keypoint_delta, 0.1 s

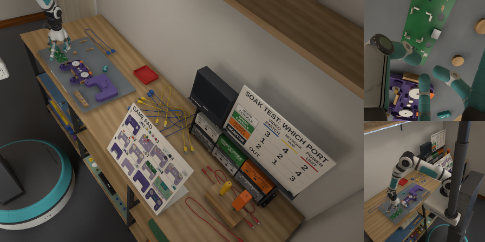R -553 1110 1335, 0 100 0, 99 0 13, 25, tips 0 -20 133, 113 -37 129, 12 16 133, -12 17 133, -113 -37 129. Base. Camera 1983, 13 78 62, 99 -17 0

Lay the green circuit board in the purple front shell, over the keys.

R491507521505499490491500508t500501500i500500500m500500500r500500500l500500500
